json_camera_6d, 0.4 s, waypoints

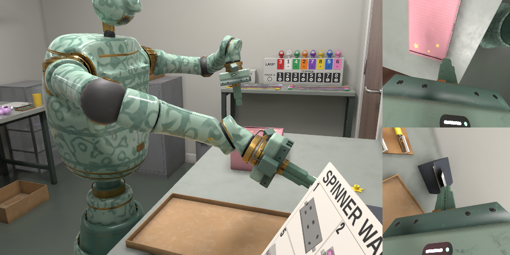R 258 120 696, 83 49 -28, 34 -83 -45, 0. L 183 -97 1246, 17 97 15, -93 11 35, 0. Base. Camera 451, -4 -96 -28
{"right": {"position": [0.258, 0.120, 0.696], "rotation": [0.449, -0.273, 0.851, 0.341, -0.828, -0.445], "gripper": 0.000}, "left": {"position": [0.183, -0.097, 1.246], "rotation": [-0.322, 0.195, -0.926, -0.932, 0.108, 0.347], "gripper": 0.000}, "base": [0.000, 0.000, 0.000]}

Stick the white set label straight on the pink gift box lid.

{"right": {"position": [0.209, 0.062, 0.742], "rotation": [0.441, -0.269, 0.856, 0.353, -0.825, -0.441], "gripper": 0.000}, "left": {"position": [0.230, -0.102, 1.261], "rotation": [-0.316, 0.192, -0.929, -0.949, -0.043, 0.314], "gripper": 0.000}, "base": [0.000, 0.000, 0.000]}
